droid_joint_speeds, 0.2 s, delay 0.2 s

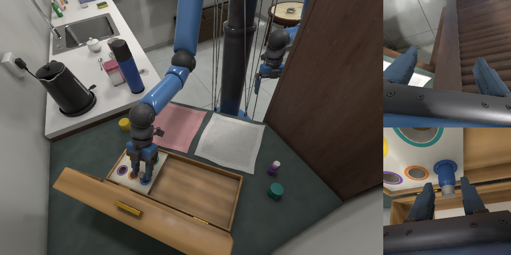R joints 20 26 74 0 -70 0, 668 -429 84, 47 -17 -87, 34 94 0, 45. L joints -44 -30 137 -10 -97 42, 256 99 77, 25 0 -97, 0 100 0, 94. Torso joints 761. Base. Camera 906 -193 673, -59 -9 -80, -3 100 -9

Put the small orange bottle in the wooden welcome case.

[0.18, -0.41, 0.81, -0.07, -0.48, 0.14, 0.47, -0.01, 0.00, 0.00, 0.00, 0.00, 0.01, 0.00, 0.000, 0.000, 0.000, 0.00]
